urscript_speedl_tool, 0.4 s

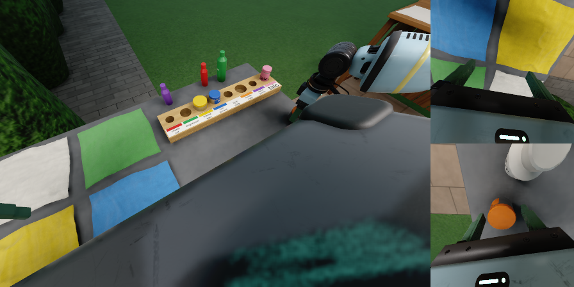R 331 439 386, 0 100 -1, -69 -1 -72, 77. L -419 301 -13, 0 100 0, -86 0 -52, 110. Base. Head -31 61. Camera 1285, 0 87 49, 100 0 0

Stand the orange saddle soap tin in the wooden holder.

speedl(in_tool([0.000, 0.000, 0.001, -0.02, -0.01, 0.00]), a=5) # right
rq_move(88) # right
speedl(in_tool([0.000, 0.000, 0.000, 0.00, 0.00, 0.00]), a=5) # left
rq_move(0) # left
set_base([0.000, 0.000, 0.000])
set_head([0.00, 0.00])
